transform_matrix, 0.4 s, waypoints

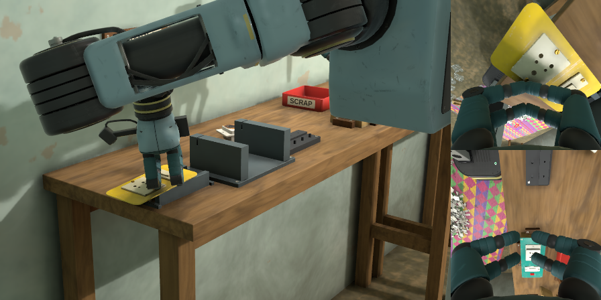R 393 -432 144, 0 0 -100, 100 0 0, 14, tips 19 -15 109, 19 15 109, -19 15 109, -19 -15 110. L 402 132 28, -8 -14 -99, 66 -75 5, 0, tips 19 4 108, 19 -5 108, -19 -5 108, -19 5 108. Base. Camera -313 898 434, 59 -75 -31, -79 -62 0
right matrix: -0.001 1.000 0.001 0.393 1.000 0.001 -0.003 -0.432 -0.003 0.001 -1.000 0.144; gripper: 0.014; thumb: 0.019 -0.015 0.109; index: 0.019 0.015 0.109; middle: -0.019 0.015 0.109; ring: -0.019 -0.015 0.110
left matrix: 0.748 0.658 -0.082 0.402 0.645 -0.751 -0.143 0.132 -0.156 0.054 -0.986 0.028; gripper: 0.000; thumb: 0.019 0.004 0.108; index: 0.019 -0.005 0.108; middle: -0.019 -0.005 0.108; ring: -0.019 0.005 0.108
base: 0.000 0.000 0.000

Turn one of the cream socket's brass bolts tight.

right matrix: -0.001 1.000 0.000 0.394 1.000 0.001 -0.002 -0.432 -0.002 0.000 -1.000 0.144; gripper: 0.013; middle: -0.019 0.016 0.109
left matrix: 0.992 -0.048 -0.114 0.398 -0.055 -0.997 -0.062 0.144 -0.111 0.067 -0.992 0.026; thumb: 0.019 -0.006 0.099; index: 0.019 0.010 0.094; middle: -0.019 0.011 0.094; ring: -0.019 -0.010 0.094
